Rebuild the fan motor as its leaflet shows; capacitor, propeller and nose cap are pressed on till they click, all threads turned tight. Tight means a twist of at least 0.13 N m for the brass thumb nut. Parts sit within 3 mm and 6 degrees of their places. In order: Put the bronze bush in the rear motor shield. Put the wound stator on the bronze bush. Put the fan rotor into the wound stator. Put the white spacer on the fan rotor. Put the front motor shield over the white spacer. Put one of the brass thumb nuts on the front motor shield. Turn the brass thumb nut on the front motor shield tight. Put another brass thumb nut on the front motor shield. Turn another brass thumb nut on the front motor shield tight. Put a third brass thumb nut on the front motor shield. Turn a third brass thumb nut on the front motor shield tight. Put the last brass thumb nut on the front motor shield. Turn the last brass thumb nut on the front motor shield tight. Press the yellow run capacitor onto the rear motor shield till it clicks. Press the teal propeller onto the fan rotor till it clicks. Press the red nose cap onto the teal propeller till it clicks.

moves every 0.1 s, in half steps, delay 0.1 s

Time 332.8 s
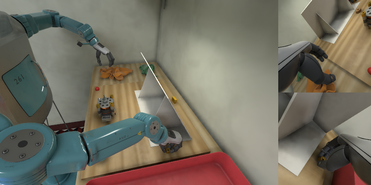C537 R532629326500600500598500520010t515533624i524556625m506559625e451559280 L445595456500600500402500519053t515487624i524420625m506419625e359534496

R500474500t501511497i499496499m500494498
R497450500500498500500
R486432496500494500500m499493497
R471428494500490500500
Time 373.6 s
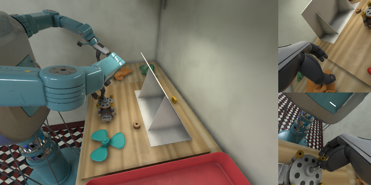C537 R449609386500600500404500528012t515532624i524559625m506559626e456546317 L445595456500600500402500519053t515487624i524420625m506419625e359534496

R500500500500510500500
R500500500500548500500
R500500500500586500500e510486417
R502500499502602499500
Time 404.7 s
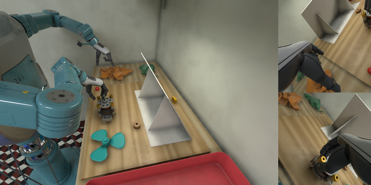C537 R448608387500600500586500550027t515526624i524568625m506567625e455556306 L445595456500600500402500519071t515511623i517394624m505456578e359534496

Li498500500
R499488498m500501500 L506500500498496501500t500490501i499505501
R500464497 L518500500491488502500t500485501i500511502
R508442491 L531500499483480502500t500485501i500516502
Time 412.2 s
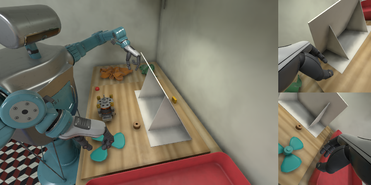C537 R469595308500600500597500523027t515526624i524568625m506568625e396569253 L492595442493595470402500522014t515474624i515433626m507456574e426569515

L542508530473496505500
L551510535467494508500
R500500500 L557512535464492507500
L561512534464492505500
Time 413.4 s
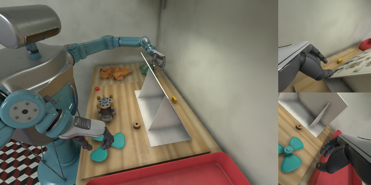C537 R469595308500600500597500523027t515526624i524568625m506568625e396569253 L535598447491563423401500512013t515473624i515433626m507456574e444574505

L540530460494498500500e541508465
L527534458
L521536458
L519534457
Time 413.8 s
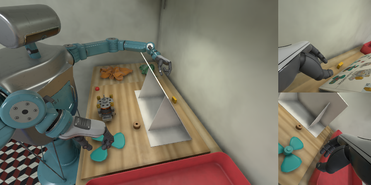C537 R469595308500600500597500523027t515526624i524568625m506568625e396569253 L543605439492560421401501511013t515473624i515433626m507456574e452576498

L517534459
L517534459
L516534457
L519534457
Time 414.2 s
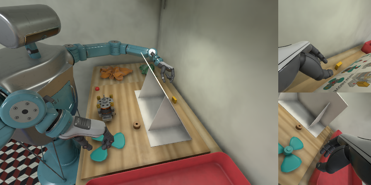C537 R469595308500600500597500523027t515526624i524568625m506568625e396569253 L547612429492560421401501511013t515473624i515433626m507456574e457580492

L519536457
L517534459
L514532461
L514528467
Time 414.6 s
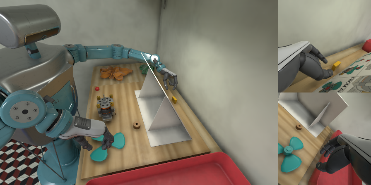C537 R469595308500600500597500523027t515526624i524568625m506568625e396569253 L551619420492561421401501511013t515473624i515433626m507456574e462584485

L510516481
hold
L500500500
hold
L500502497
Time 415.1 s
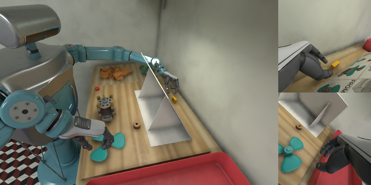C537 R469595308500600500597500523027t515526624i524568625m506568625e396569253 L552622417492561421401501511013t515473624i515433626m507456574e464586480

L502504490
L503510482
L504512478
L504512478
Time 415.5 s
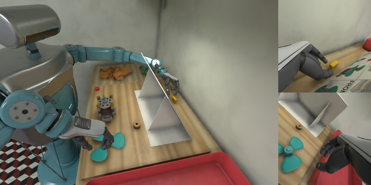C537 R469595308500600500597500523027t515526624i524568625m506568625e396569253 L553624414492561421401501511013t515473624i515433626m507456574e464587479

L504512478
L504512478
L506512476
L506510479
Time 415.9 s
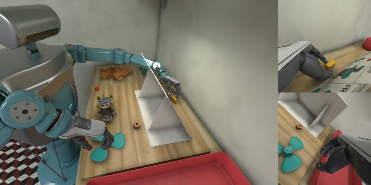C537 R469595308500600500597500523027t515526624i524568625m506568625e396569253 L554626409492561421401501511013t515473624i515433626m507456574e466588475

L502506487
hold
L500500500
hold
Lt500497500i500503500
Lt500495500i500505500
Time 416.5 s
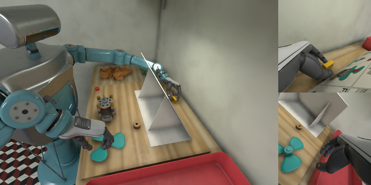C537 R469595308500600500597500523027t515526624i524568625m506568625e396569253 L554627407492561421401501511013t515473624i515433626m507456574e467589473

L500500500i500506500
Lt500495500i501506500
Lt500495500i501506500
Lt499498500i500502500
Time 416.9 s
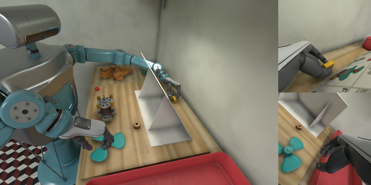C537 R469595308500600500597500523027t515526624i524568625m506568625e396569253 L554627407492561421401501511005t516468625i516439626m507456574e467589473

Lt500495498i501506498
Lt501489496i502512495m500500497
Lt502485495i503516494
Lm500500497
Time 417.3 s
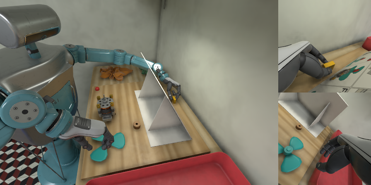C537 R469595308500600500597500523027t515526624i524568625m506568625e396569253 L554627407492561421401501511003t515466624i516442625m507456573e467589473

Lt502485495m500500497
Lm500500497
Lm500500497
hold
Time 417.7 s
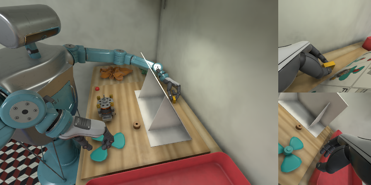C537 R469595308500600500597500523027t515526624i524568625m506568625e396569253 L554627407492561421401501511002t515465624i517442625m507456569e467589473

L500496500m500500497e501490502
L500492500
L500486506
L498484513t503487496m500500497
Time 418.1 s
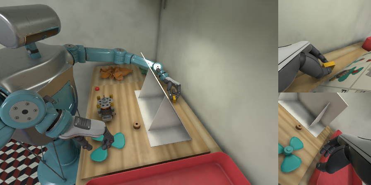C537 R469595308500600500597500523027t515526624i524568625m506568625e396569253 L554626407492561421401501511002t515465624i517441625m507456566e467588473

L495482518
L493484519
L496490514t504486495m500499499
hold
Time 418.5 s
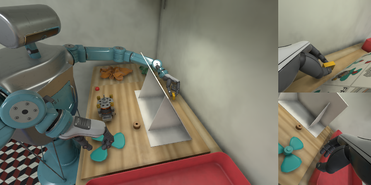C537 R469595308500600500597500523027t515526624i524568625m506568625e396569253 L553623411492561421401501510002t515465624i517442625m507456563e466586476

hold
L494492524
L487480549
L480468565
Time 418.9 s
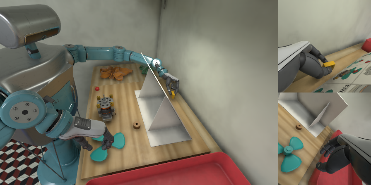C537 R469595308500600500597500523027t515526624i524568625m506568625e396569253 L552621414492561421401501510002t516465624i517441625m507455563e465585478

L477460568
L476454566
L474450565e470470548
L474448565
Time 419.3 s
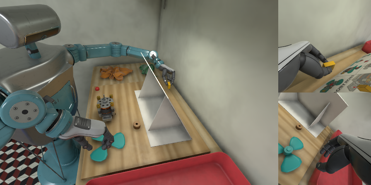C537 R469595308500600500597500523027t515526624i524568625m506568625e396569253 L547612429493561421401501510002t516465624i517441625m507455563e459582489

L473448563
L469450562
L462454560503502500500
L448466550507502499500
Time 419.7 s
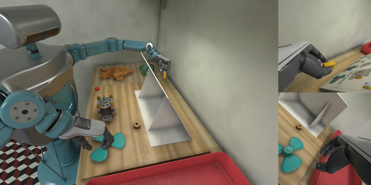C537 R469595308500600500597500523027t515526624i524568625m506568625e396569253 L541602442493561421401501510002t516465624i517441625m507455563e451576499

L435478541510502499500t504487496
L424488532513504499500
L418494524514504501500
L416498520516504500500
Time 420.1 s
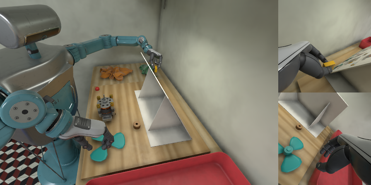C537 R469595308500600500597500523027t515526624i524568625m506568625e396569253 L526597451492567426401501512002t517465624i517441625m507455563e439573509

L418498516516504500500
L417496506517506498500
L418494492518510500500
L420490475520512499500
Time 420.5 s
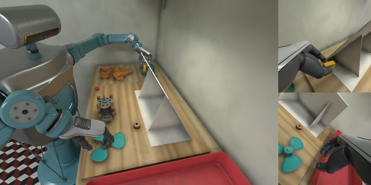C537 R469595308500600500597500523027t515526624i524568625m506568625e396569253 L508597453491576436401501515002t518466624i517441625m507455563e424573516

L426490464519512497500
L436490463516510497500
L450494470514508498500
L471496482507506499500
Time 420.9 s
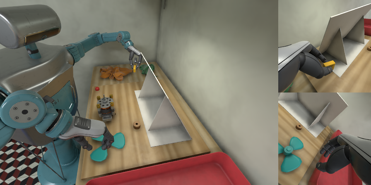C537 R469595308500600500597500523027t515526624i524568625m506568625e396569253 L493596447488584447403500522002t518466624i517441625m507455563e417572518

hold
hold
hold
hold
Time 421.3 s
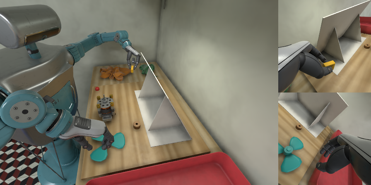C537 R469595308500600500597500523027t515526624i524568625m506568625e396569253 L491595445487585449403500524002t518466624i517441625m507455563e416572518

R500502500
Re497494500 L500502500e500492500
Re496490501 Le499486498
Re493486501 Le497480500
Re491484502 Le497478500
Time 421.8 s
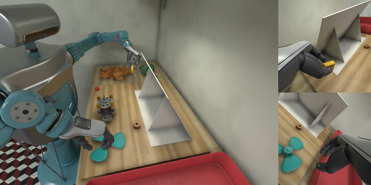C537 R469595308500600500597500523027t515526624i524568625m506568625e396568253 L491595445487585449403500524002t518466624i517441625m507455563e416571518

Re491480502 L502502499e497474500
R500504500e489476502 Le497470500
Re489474502 Lt501487496i501515494e497466500
Re490472504 Le497464500
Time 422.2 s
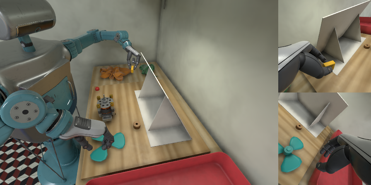C537 R469595308499600500597501523027t515526624i524568625m506568625e394564254 L491595445487585449403500524002t518466624i517441625m507455563e415565518

Re490470504 Le497462500
Re490468504 Le497460500
Re490468504 Le499460498
Re491470505 Le500460497
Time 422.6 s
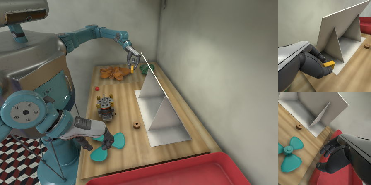C537 R469595308499600500597501523027t515526624i524568625m506568625e391557254 L491596445487585449403500524003t517466624i516442625m507455563e414557518

R500500500e491468505 Le500460497
Re491466505 Le502458496
Re494466505 Le503458497
Re494472505 Le503464497
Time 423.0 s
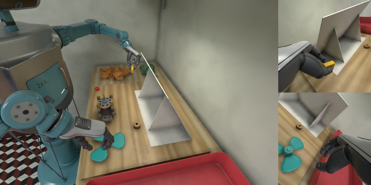C537 R469595308499600500597500523027t515526624i524568625m506568625e390550255 L491596445487585449403500524003t517466624i516442625m507455563e415548518

R500500500e495474504 L500498500e505466496
R500498500e497474505 Le505470496
Re497476505 Le505472496
Re497480505 Le505476496
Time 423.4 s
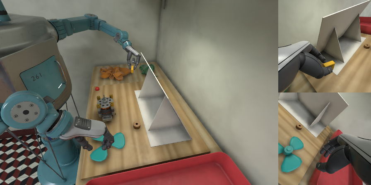C537 R469595308499600500597501523027t515526624i524568625m506568625e389544256 L491595445487585449403500524003t517466624i516442625m507455563e415541517

Re498484504 Le503480497
R500498500e500486503 L500498500e503484497
Re498490501 Le502488499
hold
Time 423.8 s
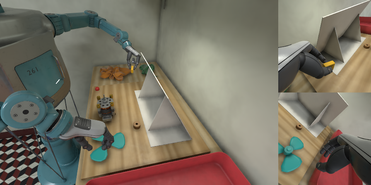C537 R469595308499600500597501523027t515526624i524568625m506568625e388541257 L491596445487585449403500524003t517466624i516442625m507455563e416536516

Lt500487496
hold
hold
B500498502
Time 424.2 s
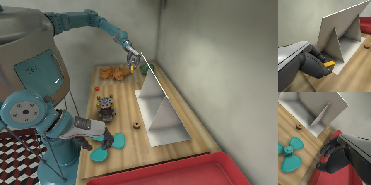C537 R469595308499600500597500523027t515526624i524568625m506568625e388540257 L491595445487585449403500524003t516466624i516442625m507455563e416536516

B499493512
B498484528
B498474543
B498467555
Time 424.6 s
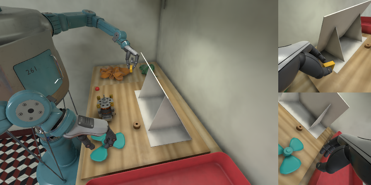C537 R471595310499600500596500527027t515526624i524568625m506568625e393540255 L488595448489585448402500520003t516466624i516442625m507455563e410536515

B498463563
B498461566
B497463563
B497467556
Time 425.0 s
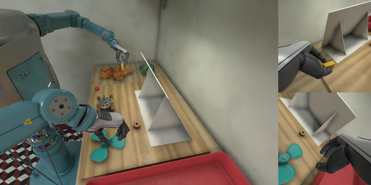C537 R481595316499600500590500544027t515526624i524568625m506568625e414540248 L472595455499585447400500501003t516466624i516442625m507455563e383536507

B498474545
L501502502501500502500 B499482531
L501502502 B500492514
hold
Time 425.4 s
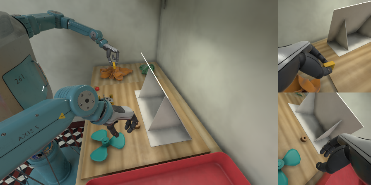C537 R488595323499600500582500557027t515526624i524568625m506568625e432540246 L458595458507585448401500487003t516466624i516442625m507455563e363536496

hold
hold
hold
hold
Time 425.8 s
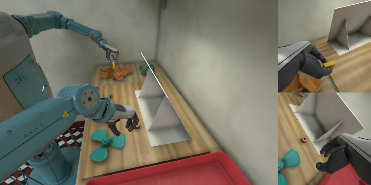C537 R488595323500600500582500557027t515526624i524568625m506568625e432540246 L458595459507585448401500487003t516466624i516442625m507455563e363536497

hold
L510508475496506501500
L525516446491514502500
L536524423487520503500
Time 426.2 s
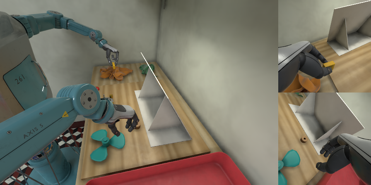C537 R488595323500600500582500557027t515526624i524568625m506568625e432540246 L459596457506585447401499488003t516466624i516442625m507455563e365536497

L543526409486522505500
L544528401484524506500
L545528400484524506500
L544530401485522508500e588536458
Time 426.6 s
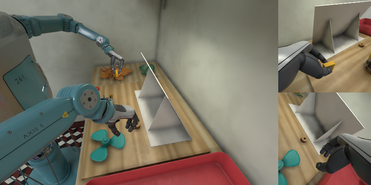C537 R488595323500600500582500557027t515526624i524568625m506568625e432540246 L468602435491578438400495508003t516466624i516442625m507455563e387543491

L541530401487518506500e583534452
L536532405490514504500e573534450
L530534410493512504500
L523532414
